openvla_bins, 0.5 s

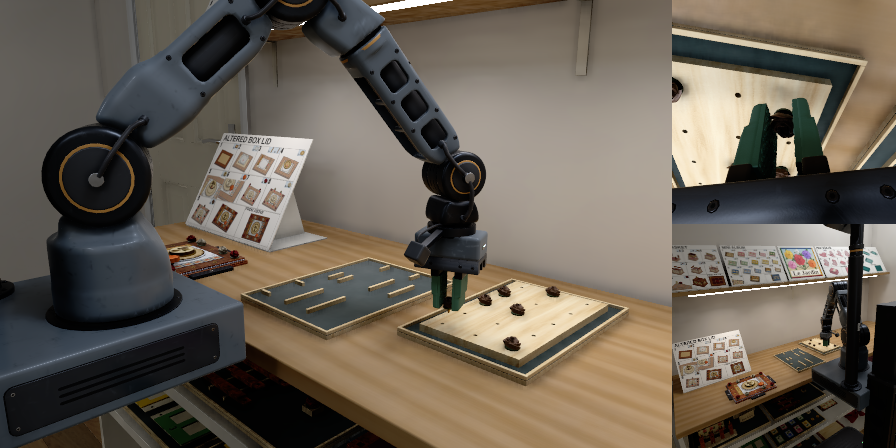R 170 112 830, 1 97 22, -89 -9 45, 17. Base. Camera 1165, -1 -97 -22

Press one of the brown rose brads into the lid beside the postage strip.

52 116 182 128 128 128 36 128 128 128
